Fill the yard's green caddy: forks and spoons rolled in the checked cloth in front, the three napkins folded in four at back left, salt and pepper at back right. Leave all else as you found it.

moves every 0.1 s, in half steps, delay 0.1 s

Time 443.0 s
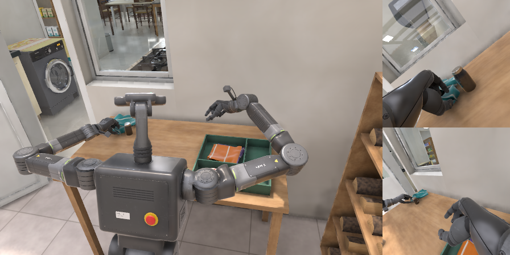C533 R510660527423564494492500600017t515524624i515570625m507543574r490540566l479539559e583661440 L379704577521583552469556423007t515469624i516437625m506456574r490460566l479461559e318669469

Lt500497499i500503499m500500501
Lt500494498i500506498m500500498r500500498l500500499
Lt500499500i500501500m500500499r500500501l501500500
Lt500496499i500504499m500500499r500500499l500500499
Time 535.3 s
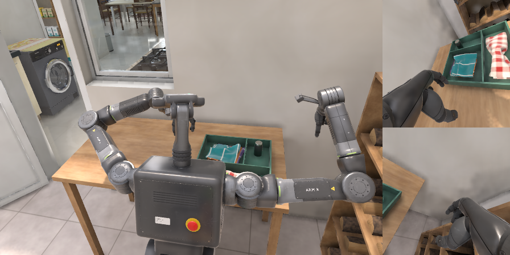C533 R623657483500600500545500589039t515509624i515584626m506543574r490541566l478539559e619661404 L477673517501600501408501460069t515495625i523411626m506411626r490460566l478461560e378648495

L411504491
L413504491
L417504491
L419504489
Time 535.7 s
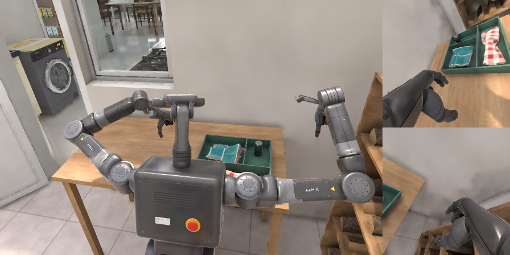C533 R623657483500600500545500589039t515509624i515584626m506543574r490541566l478539559e619662404 L462674515501600501408501460069t515495625i523411626m506411626r490460566l478461560e368652487

L421506489
L421506487
L425508488
L429508486
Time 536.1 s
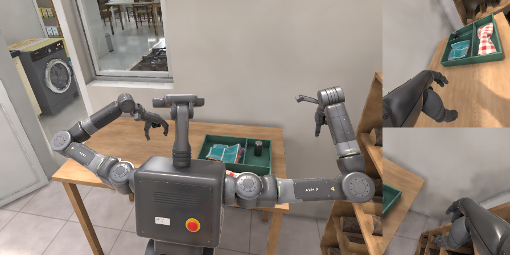C533 R623657483500600500545500589039t515509624i515584626m506543574r490541566l478539559e619662404 L447675513501600501408501460069t515495625i523411626m506411626r490460566l478461560e358657475

L431508486
L432508484
L434510483
L438510483
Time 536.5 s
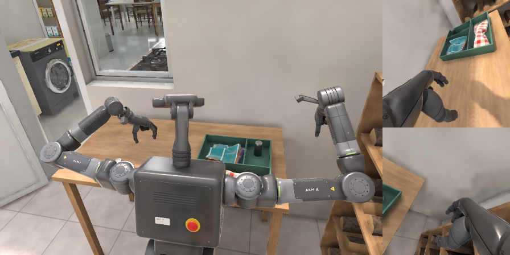C533 R623657483500600500545500589039t515509624i515584626m506543574r490541566l478539559e619662404 L433677511501600501408501460069t515495625i523411626m506411626r490460566l478461560e352662463

L442512481
L444510481
L448510480
L450510480
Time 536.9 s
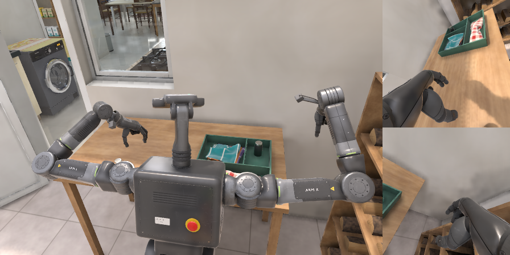C533 R623657483500600500545500589039t515509624i515584626m506543574r490541566l478539559e619662404 L421680507501600501408501460069t515495625i523411626m506411626r490460566l478461560e348666450

L454512480
L456512480
L460512479
L464512477e497516462
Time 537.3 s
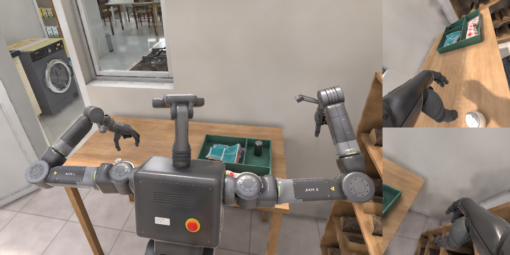C533 R623657483500600500545500589039t515509624i515584626m506543574r490541566l478539559e619662404 L413682504501600501408501460069t515495625i523411626m506411626r490460566l478461560e347668442

L468512477
L472510478
L474510480
L476510480
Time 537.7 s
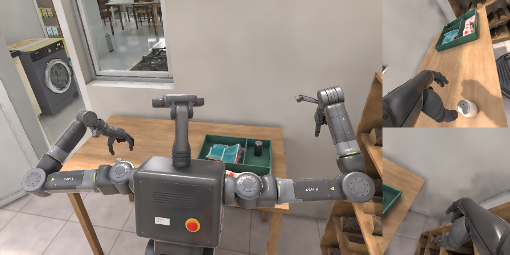C533 R623657483500600500545500589039t515509624i515584626m506543574r490541566l478539559e619661404 L407684500500600501408501460069t515495625i523411626m506411626r490460566l478461560e346671435

L478510480
L482508481
L489504489
hold
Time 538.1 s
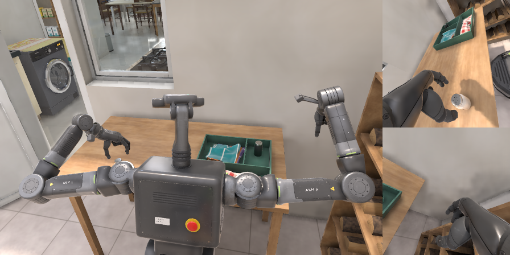C533 R623657483500600500545500589039t515509624i515584626m506543574r490541566l478539559e619661404 L403687496500600500408501460069t515495625i523411626m506411626r490460566l478461560e347672429

L498500498
hold
hold
L500506498t500495500i500503500m500505500
L500514498
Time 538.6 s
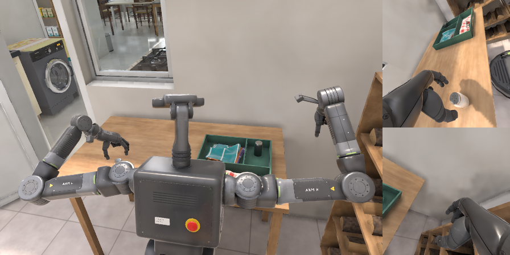C533 R623657483500600500545500589039t515509624i515584626m506543574r490541566l478539559e619661404 L402687496500600500408500460069t515495625i523411626m506411626r490460566l478461560e347673428

L500524498i500503500m500505500
L500530498i500503500
L500536496t500496500i500502500m500503499l501500499
L500538496t500499500i500501500m500500499l501500500
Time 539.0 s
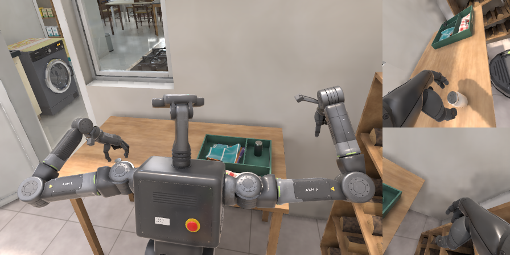C533 R623657483500600500545500589039t515509624i515584626m506543574r490541566l478539559e619661404 L402692495500600500408500460059t515490625i523415626m506417626r490460566l478461560e347673424

L500536496t500497500i500501500m500502500e503508484
L500536498t500501500m501499500e503508490
L500528498500500500500
L500522498m500499500
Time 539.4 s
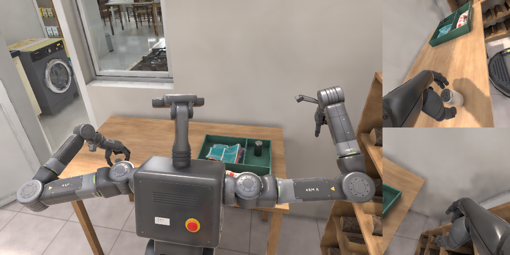C533 R623657483500600500545500589039t515509624i515584626m506543574r490541566l478539559e619661404 L402700495500600500408500460056t515488625i523416626m506418625r490460566l479461560e348674422

L500512498
hold
hold
Lt500497500i500502500m500503500
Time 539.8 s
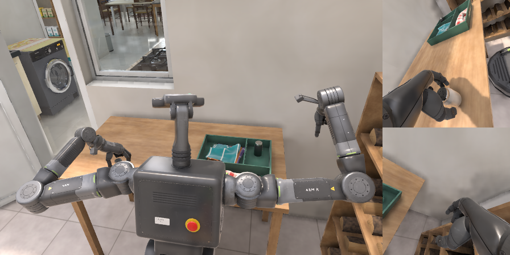C533 R623657483500600500545500589039t515509624i515584626m506543574r490541566l478539559e619661404 L402702495500600500408500460057t515489625i523417626m506417625r490460566l479461560e348674421

Lt500495500i500504500m500505500
Li500504500m500505500
Lt500496500i500505500m500505500
Lt500496500i500505500m500505500
Lt500496500i500505500m500505500
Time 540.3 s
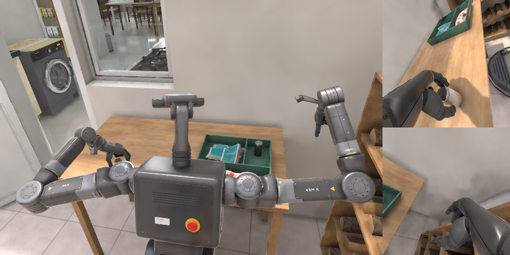C533 R623657483500600500545500589039t515509624i515584626m506543574r490541566l478539559e619661404 L402702495500600500408500460048t515485625i523421626m506422625r490460566l479461560e348674421

Lt500496500i500506500m500505500
Lt500501500i500506500m500505500
Li500506500m500505500
Lt500496499i500502499m500501499
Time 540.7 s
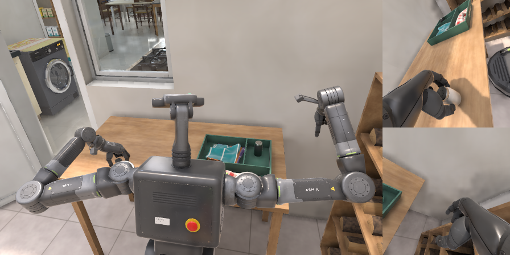C533 R623657483500600500545500589039t515509624i515584626m506543574r490541566l478539559e619661404 L402702495500600500408500460039t515483625i523428626m506429625r490460566l479461560e348674421

Lt500486498i500504499m500502499r500499498l500500498
Lt501478496i499506498m500505498r500500497
Lt502479495i499509498m500508497l500500497
Lt502479495i499512497m500510497r500500497
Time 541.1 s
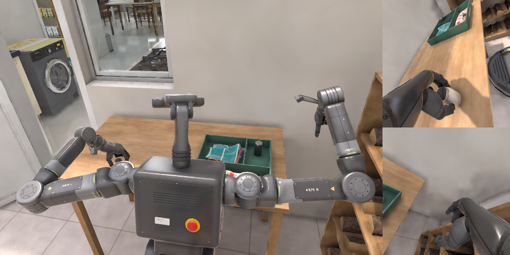C533 R623657483500600500545500589039t515509624i515584626m506543574r490541566l478539559e619661404 L402702495500600500408500460036t515480624i524429626m506429625r490460564l479461558e348674421

Lt502480495m500511497r500500497l501500498
Lr500500497l501499498
Lr500500497l501499498
hold
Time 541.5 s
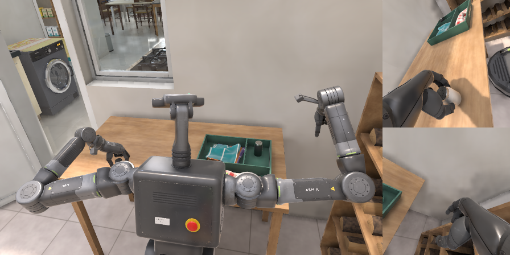C533 R623657483500600500545500589039t515509624i515584626m506543574r490541566l478539559e619661404 L402702495500600500408500460035t516479624i524429625m506430625r490460559l479460554e348674421

Lr500499497l500500498
hold
Ll500500498
hold
Lr499499499l500499499
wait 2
Lr500498499l500499499
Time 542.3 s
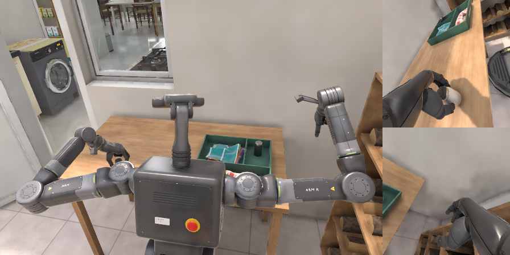C533 R623657483500600500545500589039t515509624i515584626m506543574r490541566l478539559e619661404 L402702495500600500408500460035t516479624i524429625m506430625r490457556l478458551e348674421

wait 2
L502486500
L502474500
L504460504
L506456505
